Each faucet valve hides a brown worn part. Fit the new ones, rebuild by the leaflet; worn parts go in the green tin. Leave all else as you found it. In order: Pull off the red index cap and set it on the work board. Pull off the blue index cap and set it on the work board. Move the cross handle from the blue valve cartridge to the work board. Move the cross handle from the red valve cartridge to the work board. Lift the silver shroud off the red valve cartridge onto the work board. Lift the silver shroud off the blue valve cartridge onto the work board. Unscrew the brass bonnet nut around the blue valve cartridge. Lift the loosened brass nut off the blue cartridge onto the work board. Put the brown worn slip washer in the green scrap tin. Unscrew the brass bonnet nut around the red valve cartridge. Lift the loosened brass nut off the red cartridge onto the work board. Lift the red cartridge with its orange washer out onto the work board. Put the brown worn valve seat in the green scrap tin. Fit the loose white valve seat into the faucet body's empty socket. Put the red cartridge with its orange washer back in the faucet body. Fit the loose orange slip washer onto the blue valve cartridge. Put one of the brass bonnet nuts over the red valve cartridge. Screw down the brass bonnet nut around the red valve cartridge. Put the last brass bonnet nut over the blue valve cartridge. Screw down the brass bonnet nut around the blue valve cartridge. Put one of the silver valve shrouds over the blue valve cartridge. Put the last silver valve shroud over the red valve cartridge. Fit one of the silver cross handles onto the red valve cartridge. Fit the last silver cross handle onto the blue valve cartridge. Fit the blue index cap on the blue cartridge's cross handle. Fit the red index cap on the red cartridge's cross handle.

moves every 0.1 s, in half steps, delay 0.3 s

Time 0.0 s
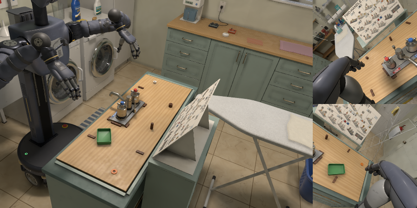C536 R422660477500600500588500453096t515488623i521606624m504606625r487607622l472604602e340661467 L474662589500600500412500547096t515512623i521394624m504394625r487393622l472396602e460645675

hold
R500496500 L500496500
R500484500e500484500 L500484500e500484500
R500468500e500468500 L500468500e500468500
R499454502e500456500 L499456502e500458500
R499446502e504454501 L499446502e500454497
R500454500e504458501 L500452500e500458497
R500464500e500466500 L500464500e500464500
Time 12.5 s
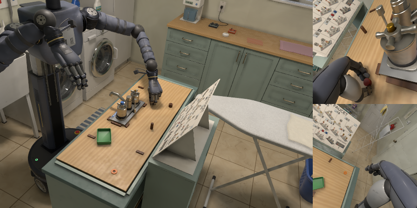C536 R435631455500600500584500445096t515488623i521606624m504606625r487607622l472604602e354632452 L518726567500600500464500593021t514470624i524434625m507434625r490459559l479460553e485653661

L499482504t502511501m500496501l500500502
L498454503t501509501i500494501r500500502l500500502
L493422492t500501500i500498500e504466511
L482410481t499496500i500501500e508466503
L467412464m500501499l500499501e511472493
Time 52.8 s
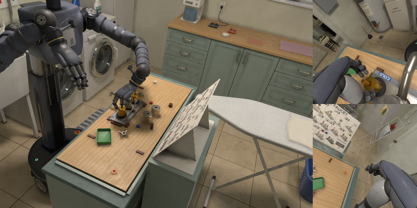C536 R436631455500600500584500445096t515488623i521606624m504606625r487607622l472604602e354632452 L477706522500600500581500558043t518482624i523424626m506423625r490459562l479461556e489655611

hold
hold
L500524500r500501501
L500546500500506500500l501500500
L500538503501542498500
L502512501501582498500
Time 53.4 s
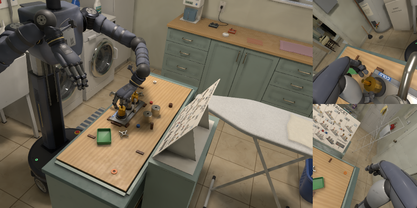C536 R436631455500600500584500445096t515488623i521606624m504606625r487607622l472604602e354632452 L477706522500600500581500558045t515483624i523423626m506423625r490459565l478461560e489656611

L500500497500602500500
L498498496502600501500e460470395
L498496499502564501500
L500494500500526500500
L502498504
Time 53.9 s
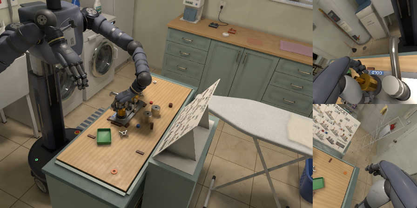C536 R436631455500600500584500445096t515488623i521606624m504606625r487607622l472604602e354632452 L477712522500600500600500504045t515483624i523423626m506423625r490460566l479461560e482655591

Lt500496500i501504500m500504500
Lt500489500i501511500m500511500
Lt500489499i500505499m500505499r500500499l500500499
Lt502476493i498511497m499511496r500500497l500500498
L500500500t504462484i497517494m499517492l501500497
